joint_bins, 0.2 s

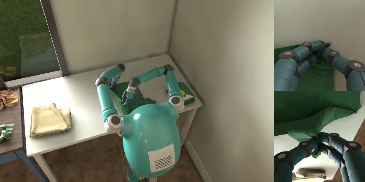R joints 112 45 -71 123 -89 70 102, 354 63 119, -1 37 -93, -100 -2 0, 0, tips 0 -12 146, 12 6 147, -12 5 147. L joints 126 28 -108 62 -82 86 60, 618 99 64, 11 41 -91, 99 2 13, 0, tips 0 10 145, 12 -3 147, -12 -2 145. Torso joints 399. Base. Camera -726 443 1608, 59 -27 -76, -37 -93 4

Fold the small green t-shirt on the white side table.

124 135 129 134 125 125 126 0 128 128 128 128 128 128 128 128 128 128 125 127 125 127 130 128 0 128 128 128 128 128 128 128 128 128 128 128 128 128
